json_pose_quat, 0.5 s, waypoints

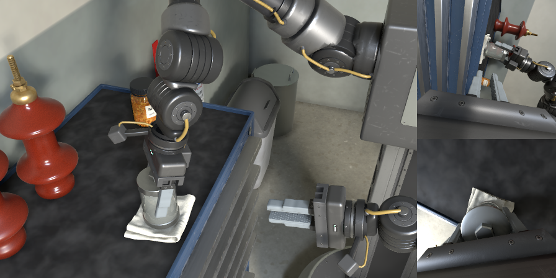R 438 -518 63, 16 -20 -97, -77 -64 0, 70. L 400 -298 61, 3 -98 -17, 1 -17 99, 20. Camera 934 -201 656, -72 -30 -62, -35 93 -4
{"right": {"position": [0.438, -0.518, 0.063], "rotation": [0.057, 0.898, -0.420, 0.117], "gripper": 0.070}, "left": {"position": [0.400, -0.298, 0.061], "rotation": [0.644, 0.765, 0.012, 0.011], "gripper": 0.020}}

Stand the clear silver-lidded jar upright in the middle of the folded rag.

{"right": {"position": [0.437, -0.518, 0.061], "gripper": 0.064}, "left": {"position": [0.401, -0.297, 0.061]}}
